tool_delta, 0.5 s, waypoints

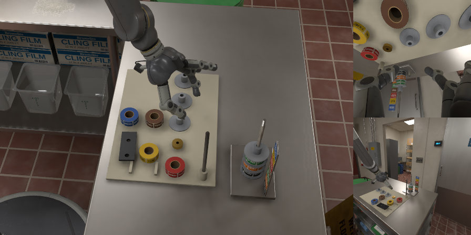R 42 1021 876, 51 83 -22, 47 -6 88, 64, tips 0 -44 176, 30 125 157, 0 43 178, -30 125 157. Base. Camera 1137, 1 78 62, 100 -1 0

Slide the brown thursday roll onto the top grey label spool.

R590464475502501502501t500499500i500500500m500500500r500500500 B500500500
